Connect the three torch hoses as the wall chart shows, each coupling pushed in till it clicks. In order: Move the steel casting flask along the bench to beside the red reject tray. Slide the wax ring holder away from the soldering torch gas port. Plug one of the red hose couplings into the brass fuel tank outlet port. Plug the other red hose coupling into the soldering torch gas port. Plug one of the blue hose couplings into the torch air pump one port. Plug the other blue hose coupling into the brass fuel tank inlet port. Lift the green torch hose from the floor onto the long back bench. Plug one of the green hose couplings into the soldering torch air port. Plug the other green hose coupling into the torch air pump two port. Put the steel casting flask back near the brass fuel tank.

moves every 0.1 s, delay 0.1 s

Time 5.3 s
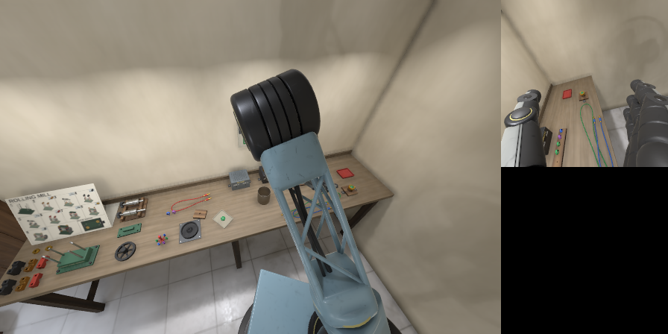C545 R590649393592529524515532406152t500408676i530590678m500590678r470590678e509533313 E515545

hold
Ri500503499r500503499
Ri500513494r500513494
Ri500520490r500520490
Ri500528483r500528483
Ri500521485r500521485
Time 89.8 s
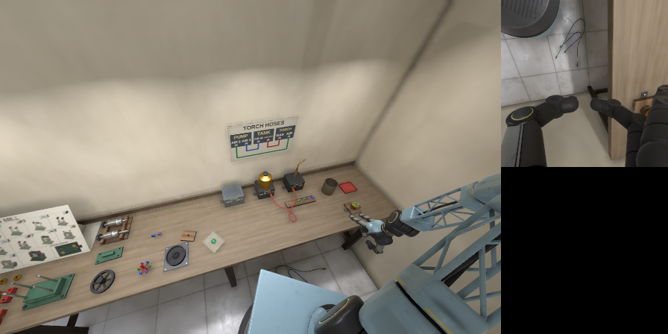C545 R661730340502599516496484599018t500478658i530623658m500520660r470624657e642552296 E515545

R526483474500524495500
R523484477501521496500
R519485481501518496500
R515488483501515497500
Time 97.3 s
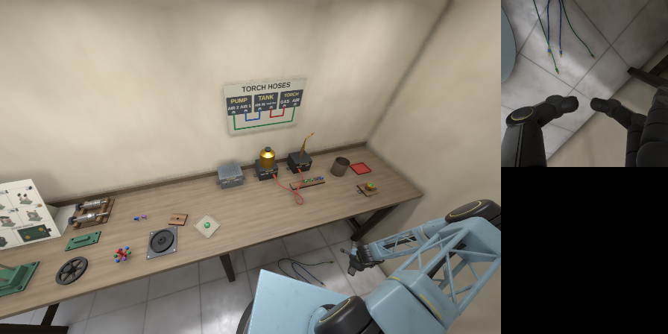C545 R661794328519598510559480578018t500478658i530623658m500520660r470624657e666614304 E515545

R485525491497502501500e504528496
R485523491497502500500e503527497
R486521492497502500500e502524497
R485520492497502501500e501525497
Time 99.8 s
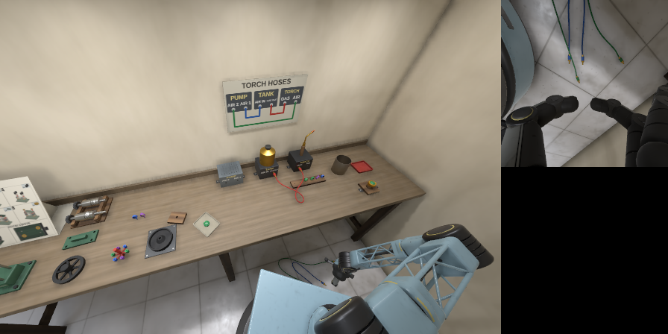C545 R644819317516599497565491575018t500478658i530623658m500520660r470624657e667643301 E515545

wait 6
E494501
E476506
E449512
E417519
E388526
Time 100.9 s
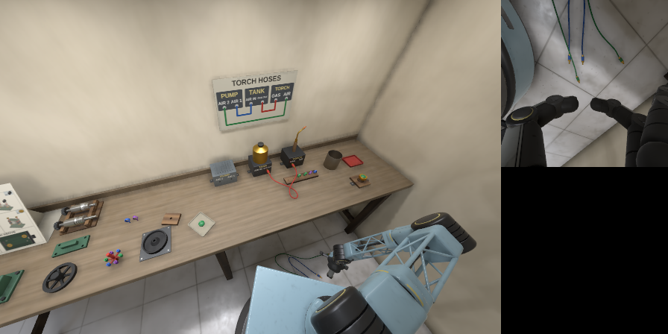C546 R636819329516599499559491580018t500478658i530623658m500520660r470624657e661642315 E511546

E364532
E347536
E338537
E338537
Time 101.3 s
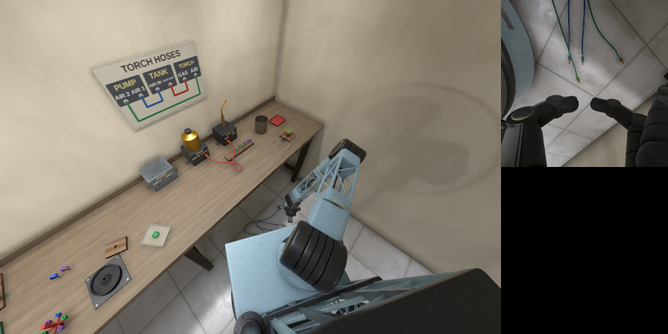C553 R567817386515599507510491599018t500478658i530623658m500520660r470624657e596640387 E480553

E347535
E365532
E389526
E419519
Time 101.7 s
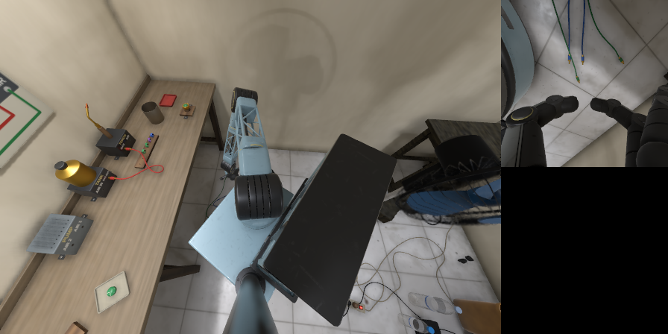C562 R457814398507599515447491584018t500478658i530623658m500520660r470624657e479638416 E442562

E452511
hold
hold
hold
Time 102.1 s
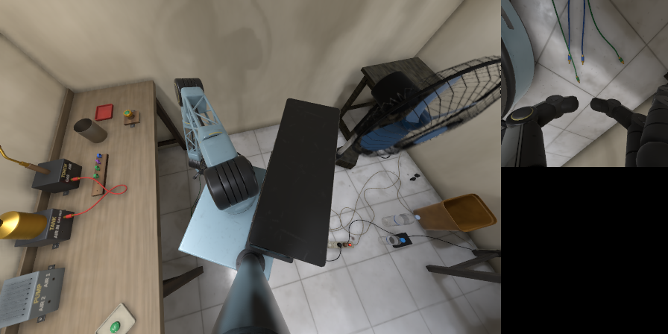C565 R414813381503599516425491566018t500478658i530623658m500520660r470624657e430637405 E426566

hold
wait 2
E502500
E514497
E537491
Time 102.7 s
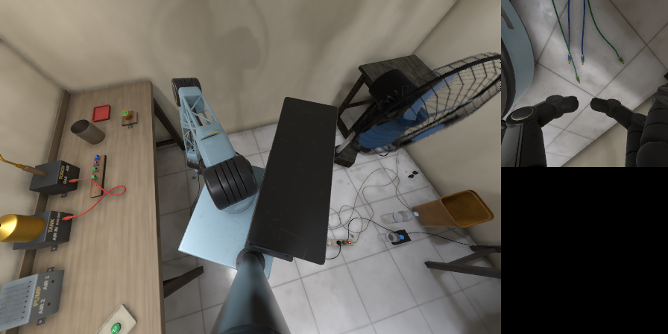C565 R413813381503599516425491566018t500478658i530623658m500520660r470624657e429637405 E426566

E567484
E598477
E625471
E645466
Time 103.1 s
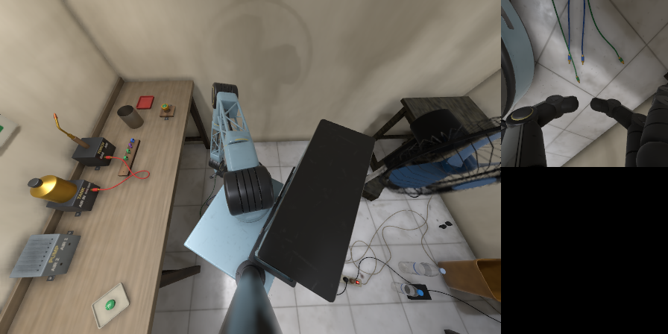C562 R459814398507599515447491585018t500478658i530623658m500520660r470624657e481638416 E443562

E658463
E662462
E658463
E645466
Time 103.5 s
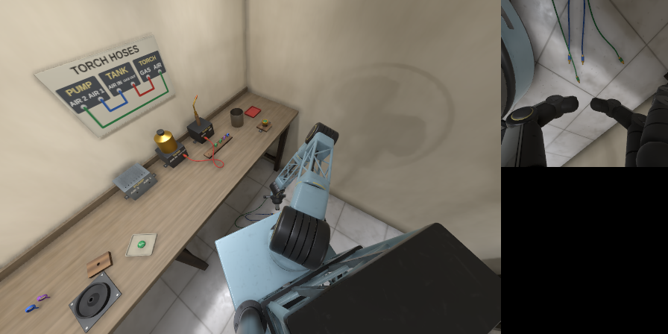C553 R569817386515599507511491599018t500478658i530623658m500520660r470624657e598640386 E481553

E624471
E597478
E564485
hold
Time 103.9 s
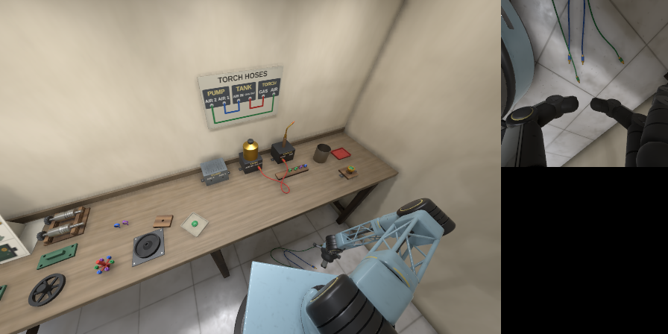C546 R636819329516599499559491580018t500478658i530623658m500520660r470624657e661642314 E511546

hold
hold
hold
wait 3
R500500501
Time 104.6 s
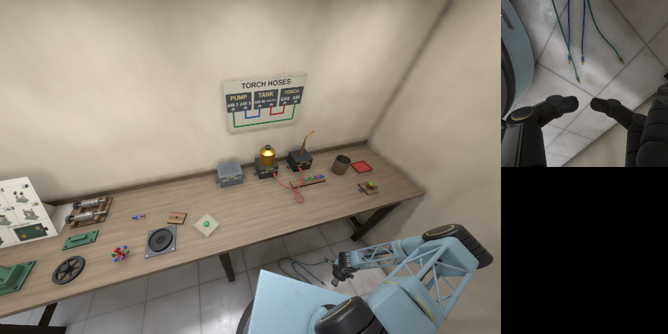C545 R644820317516599497565491575018t500478658i530623658m500520660r470624657e667643301 E515545

B500500499
B500500497
R499500501 B500500495
R498500501 B500500494
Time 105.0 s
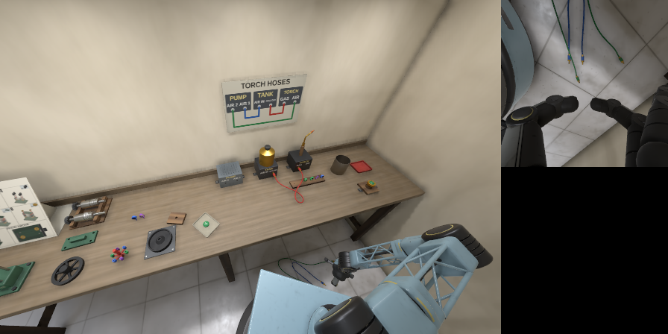C545 R644820318516599497565491575018t500478658i530623658m500520660r470624657e667643302 E515545

R497500502500499500500 B500500494
R496499503 B500500492
R496499505500498500500 B500500491
R496500505 B500500489
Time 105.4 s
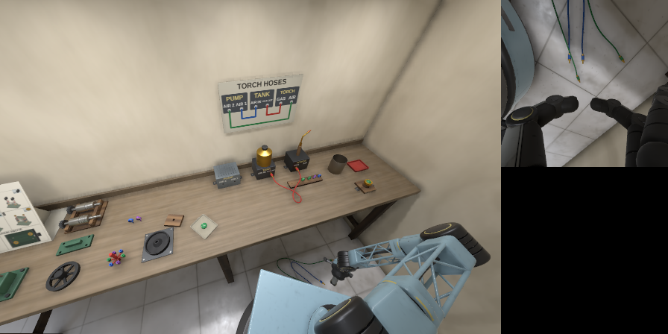C545 R642819319516599498565491576018t500478658i530623658m500520660r470624657e666643303 E515545

R495500505500498500500 B500500489
R494500506500498500500 B500500487
R492500507500498500500 B500500486
R492500507500498500500 B500500485
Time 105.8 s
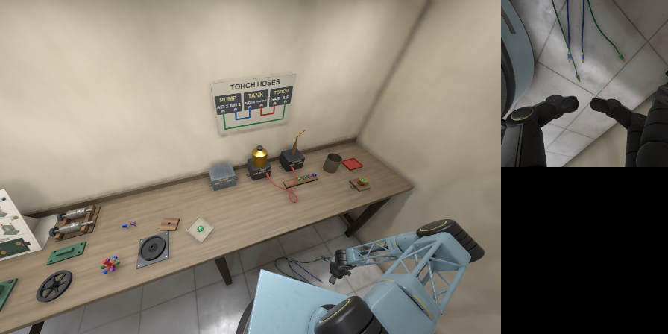C545 R640819321516599498562491578018t500478658i530623658m500520660r470624657e665643306 E515545

R491500508500497500500e496502507 B500500484
R490500509500497500500e496501507 B500500483
R490500509500497500500e495502508 B500500482
R489499509500497500500 B500500481
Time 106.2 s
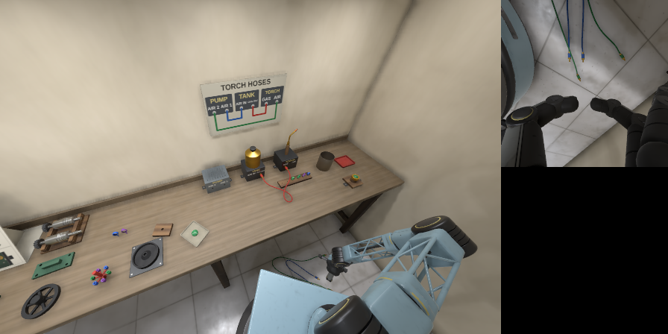C545 R636819325516599499559491580018t500478658i530623658m500520660r470624657e663643309 E515545

R488500509500496500500 B500500480
R487500510500496500500 B500500480
R486500511500496500500 B500500479
R486500511500496500500 B500500478
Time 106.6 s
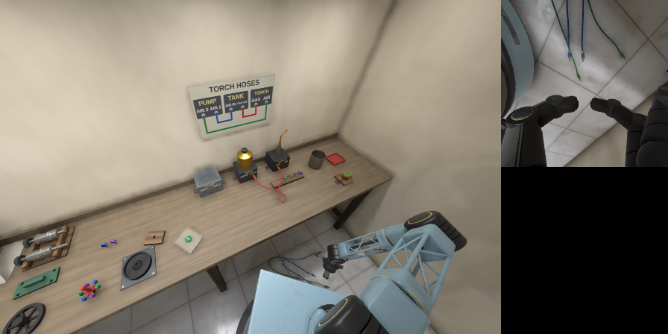C545 R631819329516599500554491583018t500478658i530623658m500520660r470624657e659644315 E515545

R485500511500496500500e493501510 B500500477
R484500511500496500500 B500500477
R484500511500496500500 B500500477
R483500511500495500500 B500500476
